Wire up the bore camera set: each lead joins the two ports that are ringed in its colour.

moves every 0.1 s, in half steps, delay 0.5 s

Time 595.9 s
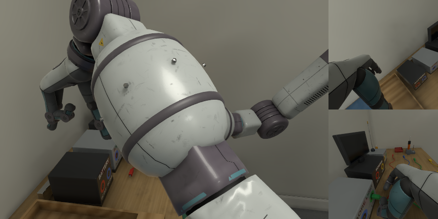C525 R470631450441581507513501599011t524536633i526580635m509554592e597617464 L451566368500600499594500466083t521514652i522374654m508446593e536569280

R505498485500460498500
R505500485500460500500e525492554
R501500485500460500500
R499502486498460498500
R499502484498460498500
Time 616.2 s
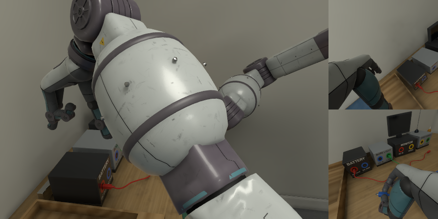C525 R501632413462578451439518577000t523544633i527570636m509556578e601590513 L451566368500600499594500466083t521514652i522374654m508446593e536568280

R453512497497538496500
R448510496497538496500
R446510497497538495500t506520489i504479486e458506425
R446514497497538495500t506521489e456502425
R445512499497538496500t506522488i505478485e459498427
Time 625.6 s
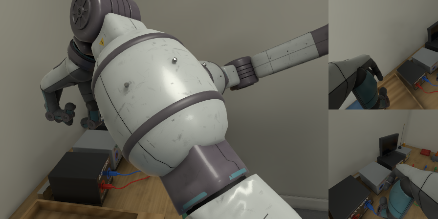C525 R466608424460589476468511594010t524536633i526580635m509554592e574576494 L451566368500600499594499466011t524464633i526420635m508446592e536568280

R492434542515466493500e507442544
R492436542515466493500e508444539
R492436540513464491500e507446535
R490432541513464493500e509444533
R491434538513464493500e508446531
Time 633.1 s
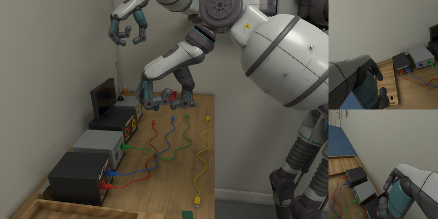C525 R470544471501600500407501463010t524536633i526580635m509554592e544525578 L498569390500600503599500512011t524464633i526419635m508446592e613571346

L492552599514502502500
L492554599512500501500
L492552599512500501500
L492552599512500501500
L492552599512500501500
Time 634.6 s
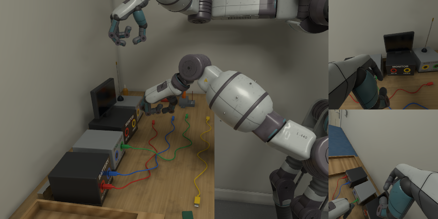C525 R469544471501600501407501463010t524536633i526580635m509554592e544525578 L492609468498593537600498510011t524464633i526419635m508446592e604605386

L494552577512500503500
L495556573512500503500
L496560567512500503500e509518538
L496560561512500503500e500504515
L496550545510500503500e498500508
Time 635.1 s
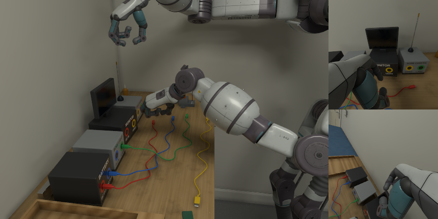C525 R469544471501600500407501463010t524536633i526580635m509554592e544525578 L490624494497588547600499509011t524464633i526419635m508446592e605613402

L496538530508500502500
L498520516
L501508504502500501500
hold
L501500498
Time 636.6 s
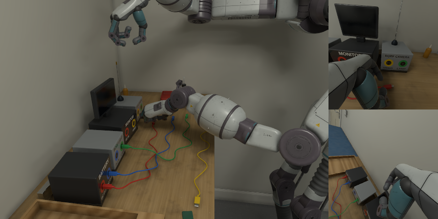C525 R469544471501600500407501463010t524536633i526580635m509554592e544525578 L485643520496582557600499508011t524464633i526419635m508446592e603617420

hold
L500502500
hold
Lt500499500i500502500
Lt500496500i501505500
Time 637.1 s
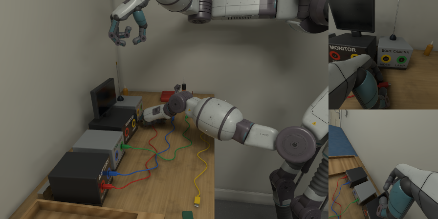C525 R469544471501600500407501463010t524536633i526580635m509554592e544525578 L484649522495582557600500509011t524464633i526419635m508446592e604618423

hold
Li501505500
Lt499498500i500505500
Lt499498500i500505500
Lt499497500i500505500
Lt500497500i501505500
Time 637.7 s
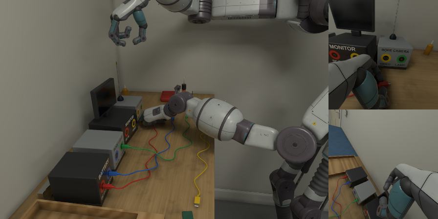C525 R469544471501600500407501463010t524536633i526580635m509554592e544525578 L484650522495582557600499509005t525461633i527424635m508446592e604618423

Lt500497499i501504498
Lt501488494i502511492m500500497
L500504500t502480489i504518487m500500496
Lt502479489i504519487m500500496
Lt502484492i504516490m500500496
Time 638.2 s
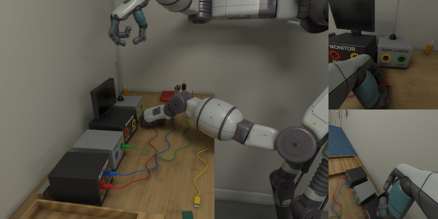C525 R469544471501600500407501463010t524536633i526580635m509554592e544525578 L484649522495582557600499509000t525459633i527430636m508446592e604618423

Lt502482491i504517489m500500496
Lt502480489i504519487m500500496
Lt503478488i505520486m500500496
Lm500500496
Lm500500496
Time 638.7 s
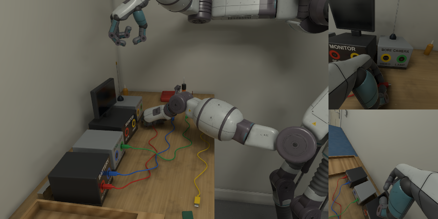C525 R469544471501600500407501463010t524536633i526580635m509554592e544525578 L484650522495582557600500509000t525457632i527430635m508446587e604618423

Lm500499497
L500498500
L500482500
L501466498500498500500t502480489i504519487m500499499
L508454492500492500500t502484492i503516490m500499498
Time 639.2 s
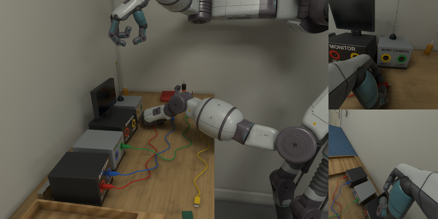C525 R469544471501600500407501463010t524536633i526580635m509554592e544525578 L484650522495582557600499509000t525457632i527430635m508446581e604618423

L519452484500484500500t501488494i502512492m500499497
L530450475500474500500t501491496i501510494
L532446465500468500500t502488494i502512492m501500500e524514488
L524454457500462500500t502486493i503515491m500500502e513504476
L512466449498460499500t502483491i502517489e511504489
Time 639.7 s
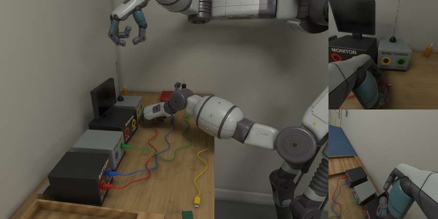C525 R469544471501600500407501463010t524536633i526580635m509554592e544525579 L485643521493582556599499513000t525457632i529430635m508444578e604618423

L501482449499460498500t502481490i501518488e510506501
L494490447499460498500t503479489i501520487e496496491
L488494445500460500500i503520486m500501500e494494492
L484496444500460500500e498500508
L484498444498460499500e502506523
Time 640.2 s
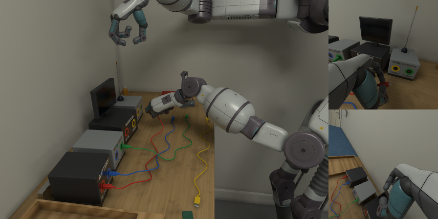C525 R469544471501600500407501463010t524536633i526580635m509554592e544525579 L490631510476582552590500543000t525457632i530431635m509443578e610622420

L482500443498458499500e499506529
L480504445498458499500e496502530
L479506447498458499500e494500531
L479508449498460499500e489498534
L480512453498460499500e486496536
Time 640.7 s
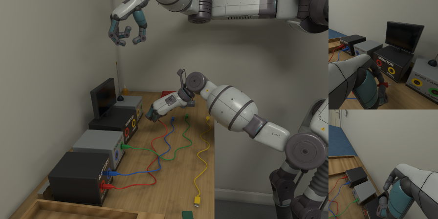C525 R469544471501600500407501463010t524536633i526580635m509554592e544526578 L486630497461582542572499569000t524457632i527430635m508444578e611622421

L478518457498458499500e483494539
L474520464498460499500
L474526474498464499500
L471526486498472499500
L468520497500482500500e466476520
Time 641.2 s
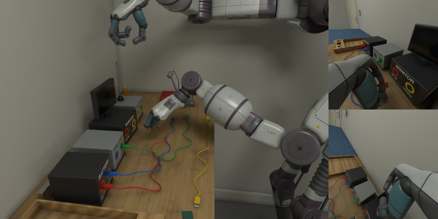C525 R469544471501600501407501463010t524536633i526580635m509554592e544526578 L481631482449582525543499590000t524457632i527430635m508444578e609622428

L467512506500492500500e457470497
L479504503e470476490
L494504500e488492497
Lt505480489i504519487
L502498501500500500500t504484492i503516490m500499499
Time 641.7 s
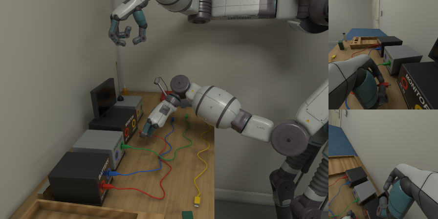C525 R469544471501600500407501463010t524536633i526580635m509554592e544525578 L472637476444582510516499599000t524457632i527430635m508444578e603619438

L498498501t504488494i503512492m500499498
L484500506500498500500t502492496i500509494
L470502511500496500500m501500500e468474512
L468500512500496500500i500509495e459468506
L473498509500496500500t502490496m500501502e465470501
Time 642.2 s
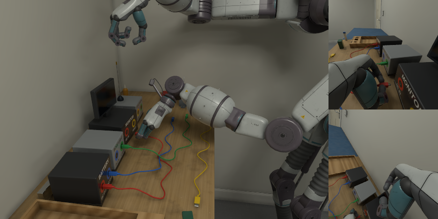C525 R469544471501600500407501463010t524536633i526580635m509554592e544525578 L471638476444582509516500599000t525457632i529430635m508444578e599616436

L481502507e473478499
L484498506t501491496e478482496
Le486488496
Lt503489495i502511494
L496502501t503487494i502513492
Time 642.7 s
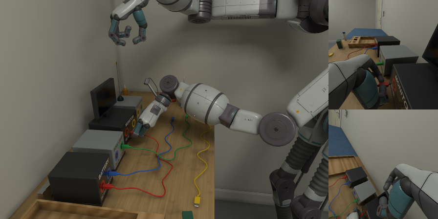C525 R469544471501600500407501463010t524536633i526580635m509554592e544525578 L464638478444582507513500599000t525457632i528430635m509444577e593611438

Lt504484492i503515490
Lt504482491i503517489
Lt504480489i504519487
Lt504479489i504520487
Lt504477488i504522486
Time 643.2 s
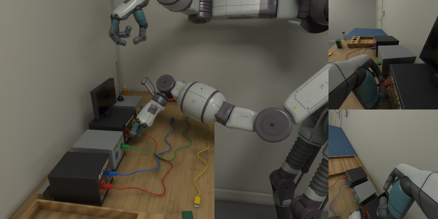C525 R470544471501600500407501463010t524536633i526580635m509554592e544525578 L463637479444582507513500599000t524457632i528430635m509444578e590608437

hold
hold
L496502501
L493502502
L484504506e486488505
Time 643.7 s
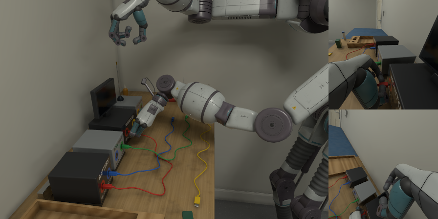C525 R470544471501600500407501463010t524536633i526580635m509554592e544525578 L463637479444582508513500599000t524457632i528430635m509444578e590608437

L478504506e479482503
Le483484502
L489500503
Lt505478489i505523485
hold
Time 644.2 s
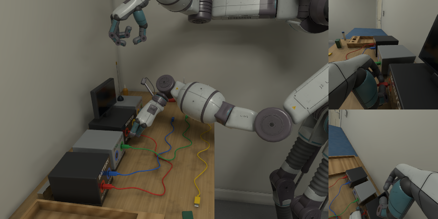C525 R470544471501600500407501463010t524536633i526580635m509554592e544525578 L462638479444582508513500599000t523457632i528430636m509444578e589607438

hold
L498502499
hold
hold
hold
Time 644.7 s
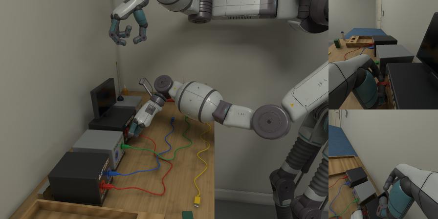C525 R470544471500600500407501463010t524536633i526580635m509554592e544525578 L460638479444582507513500599000t522456632i527430636m509444578e587606437

L500500500
hold
hold
hold
Lt505479489i505522485
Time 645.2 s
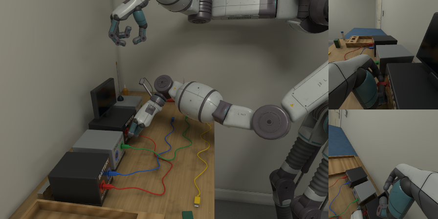C525 R470544471501600500407501463010t524536633i526580635m509554592e544525578 L460638479444582508513500599000t522456632i527430636m509444578e588606437

Lt502490495i502511493
Lt499500500i500501500
Lt500501500i500499500
hold
Lt501501500i500499500
Lt501501500i500499500
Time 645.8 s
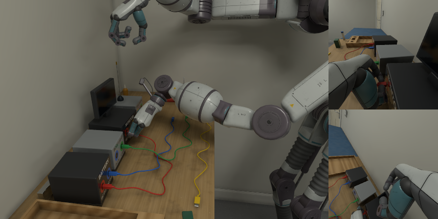C525 R469544471501600500407501463010t524536633i526580635m509554592e544525578 L461638479444582508513500599000t522456632i527430636m509444578e588606437

Lt500505500i499494499m500500502
Lt501506501i499493499m500501507
Lt501504501i499495499m500500507
Lt501500501i500499500m500500507
L502502499t501498500i500501500m500500507
L505506497m500501506
L505508495
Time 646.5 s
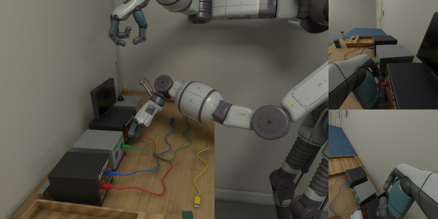C525 R469544471501600500407501463010t524536633i526580635m509554592e544525578 L460638479444583508513500599006t523461632i526425636m509445580e588606437

Lm500500502
hold
Lm500500502
hold
Lt500497500i501504500
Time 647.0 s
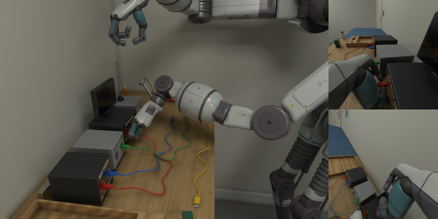C525 R469544471501600500407501463010t524536633i526580635m509554592e544525578 L461639479444582508513500599007t524461633i526422636m509446591e588607437

Lt500496500i501505500m500499500
Lt500496500i501505500
Lt500502500i500505500
Lt500502500i500505500
Lt500500499i500501500
Lt501489496i502509495m500500498
Lt503480491i504517489m500501496
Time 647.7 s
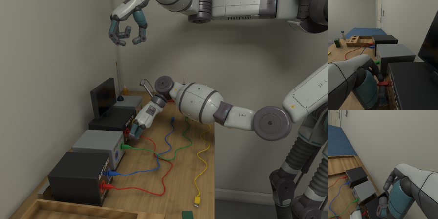C525 R469544471501600500407501463010t524536633i526580635m509554592e544525578 L461639479444583508513500599001t524458633i527427636m509446593e588607437

Lt504475487i505522485
Li505521486m500500496
L500500500m500500496
L498498501m500500496
L495498503t503480490i504518489m500500496
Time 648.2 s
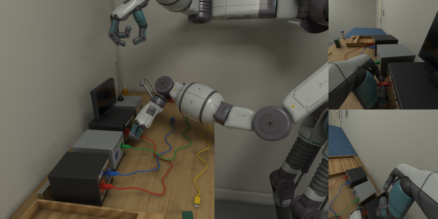C525 R469544471501600500407501463010t524536633i526580635m509554592e544525578 L461639479444583508513500599000t524458632i527431635m509446591e589607437

L491498504t502484492i503514492m500500496
L484500506t503483492i503515491m500500496
L477500508t504481491i504517490m500500496e478478504
L477500508t505479489i504519488m500499497e477476502
Lt506477488i505521487
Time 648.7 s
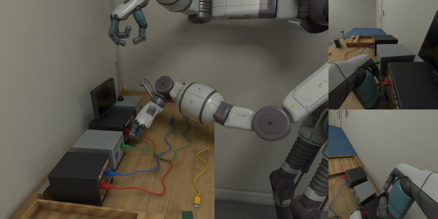C525 R469544471501600500407501463010t524536633i526580635m509554592e544525578 L461639479444583508513500599000t524457633i527431635m509446585e588607437

L484502506m500499499
Lm500499500
hold
hold
hold
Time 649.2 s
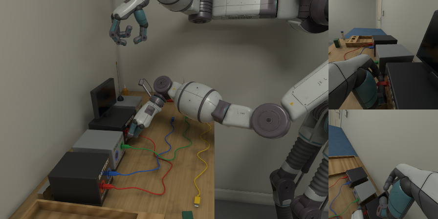C525 R470544471500600501407500463010t524536633i526580635m509554592e544525578 L460639479444582507512500599000t520456632i527431635m509445579e586604437

hold
hold
hold
hold
hold
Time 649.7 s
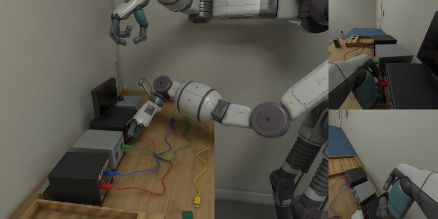C525 R470544471500600500407501463010t524536633i526580635m509554592e544525579 L460639480444582507513500599000t519456631i527431635m509444579e586604437

hold
hold
hold
hold
hold
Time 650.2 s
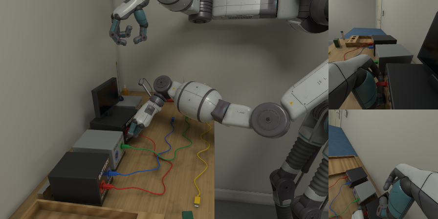C525 R470544471500600500407501463010t524536633i526580635m509554592e544525578 L460638480444582507513500599000t518456631i527431635m509444579e586604437

hold
hold
hold
hold
L496504501
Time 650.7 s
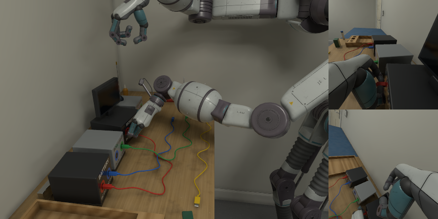C525 R470544471500600500407501463010t524536633i526580635m509554592e544525578 L460638480443582507513500599000t518456631i527431634m509444579e586604437

hold
hold
hold
L498502499500500500500
hold
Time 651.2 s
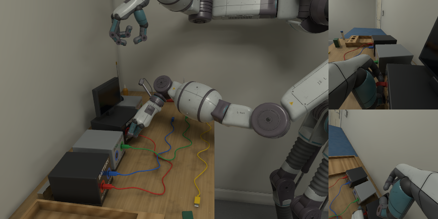C525 R470544471500600500407501463010t524536633i526580635m509554592e544525578 L460638480443582508513500599000t518456632i527431634m509444579e586605437

hold
hold
hold
L500500500
hold
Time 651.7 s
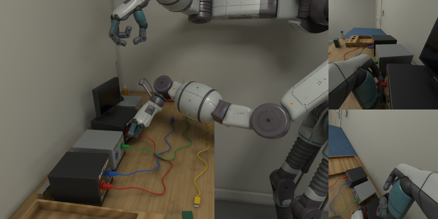C525 R470544471501600500407501463010t524536633i526580635m509554592e544525578 L460639480443582508513500599000t519456632i527432634m509444579e587605436

hold
hold
Lt505484493i503515492
Lt501496498i500504498
Lt500501500i500499500
hold
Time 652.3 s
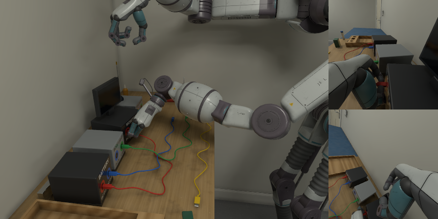C525 R469544471501600500407501463010t524536633i526580635m509554592e544525578 L460639480444582508513500599000t519456632i527432635m509444579e587605436

Lt501501500
Li500499500
Lt501503500i500497500
Lt503508502i499490500m500501505
Lt504509501i498489500m500500507
Lt504504500i499494500m500500507
Lt503499500m499500508
Lm499500509
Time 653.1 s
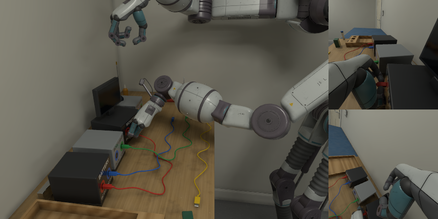C525 R469544471501600500407501463010t524536633i526580635m509554592e544525578 L460639480444582508513500599001t519459632i527429635m509444579e587605436

Lt503499500m500500509
Lt503499500m500500507
L496502499m500500505
L490504497
L490502497501500498500
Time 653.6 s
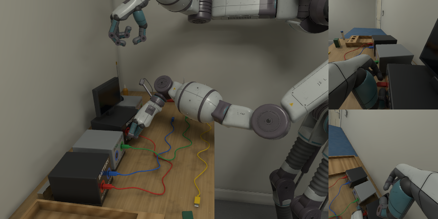C525 R470544471501600500407501463010t524536633i526580635m509554592e544525578 L460638480444582508513500599012t523465633i526419635m508445590e587605436

L503488495501502498500
L522474494500506500500m500499502
L541470494500516500500m500500499
L554472500500526500500t499500500m500501498
L559480505502534501500m500500497e539524426
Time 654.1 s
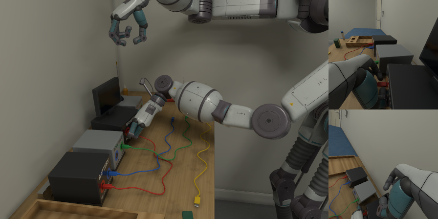C525 R470544471501600500407501463010t524536633i526580635m509554592e544525578 L460638480444582508513500599011t523464633i526419635m509446595e587605436

L554486515502538501500e536518427
L546492521501538498500e532514436
L540496529501538498500m500500499e527510447
L536498535500540500500e524506450
L536496537502540501500e521502454
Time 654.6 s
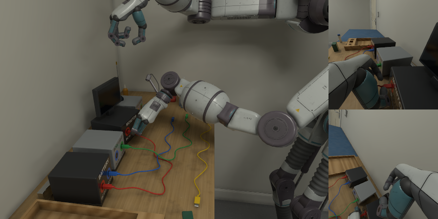C525 R469544471501600500407501463010t524536633i526580635m509554592e544525578 L469632480446583515527500596011t525464633i526420635m508446595e594610424

L537496539502540501500e517500459
L535498540502540499500e512498462
L530498541502540499500e507494465
L528498543502538501500e503490466
L528500543502538501500
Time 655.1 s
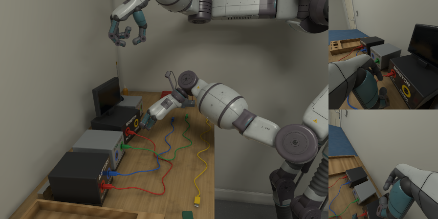C525 R469544471501600500407501463010t524536633i526580635m509554592e544525579 L481630488454583532558500582011t524464633i526420635m509446593e600612410

L528502543500540500500
L528502543502540501500
L528502543502540499500
L526506540502540499500
L524510540500540500500e486476475
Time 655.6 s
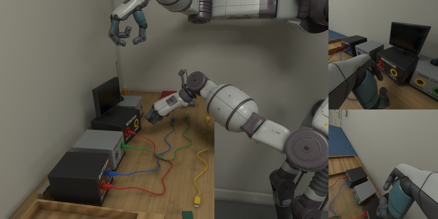C525 R469544471501600500407501463010t524536633i526580635m509554592e544525578 L490630499468583546582500557011t524464633i526420635m509446593e602611401

L523518537500540500500e483474477
L522520535502538499500e482476481
L520528526502534499500e486480482
L516530519502530499500
L509526513502524501500
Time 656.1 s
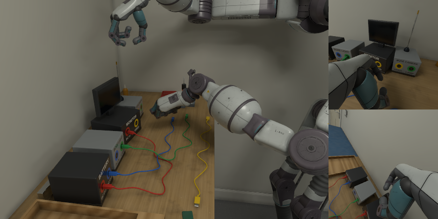C525 R469544471501600500407501463010t524536633i526580635m509554592e544525578 L500632511488583555598500522011t524464633i526420635m509446593e600607395

L506516510502516501500
hold
hold
hold
L503510519
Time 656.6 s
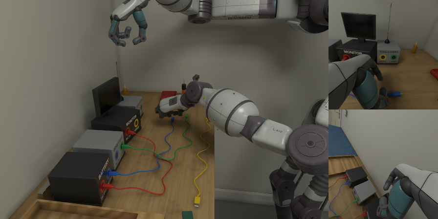C525 R469544471501600500407501463010t524536633i526580635m509554592e544525578 L505637518504583556600499495011t524464633i526420635m509446593e597602392

L506518539
L509526550
L507526543
L506528531
L503530513
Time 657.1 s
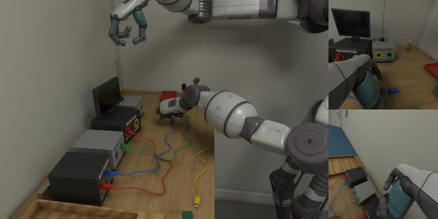C525 R469544471501600500407501463010t524536633i526580635m509554592e544525578 L506639519506582557600499490011t524464633i526420635m509446593e597602392

L501530504e504506507
L500528500
L501518498
L502508501498500499500
hold
